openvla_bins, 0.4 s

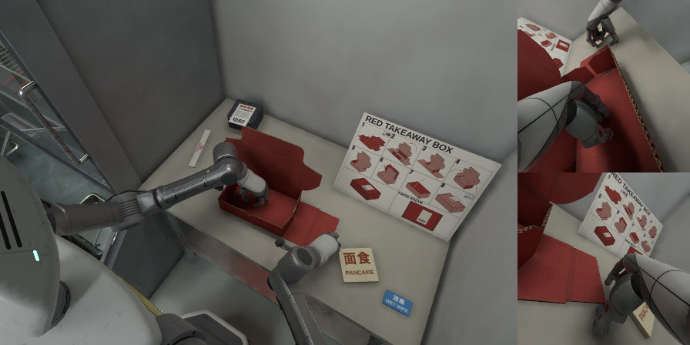R 215 256 1059, 20 44 88, 77 -63 14, 28, tips 15 20 122, 17 81 123, 7 47 80, -11 44 71. L -25 104 1157, -11 54 83, -96 -26 5, 21, tips 16 -32 134, 25 -69 135, 6 -70 135, -12 -70 132. Base. Camera 1827, -2 -57 -82

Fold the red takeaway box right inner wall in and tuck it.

130 123 129 140 141 120 68 128 128 128 128 128 128 128 128 128 128 128 128 128 128 128 128 128 128 75 128 128 128 128 128 128 128 128 128 128 128 128 128 128 128
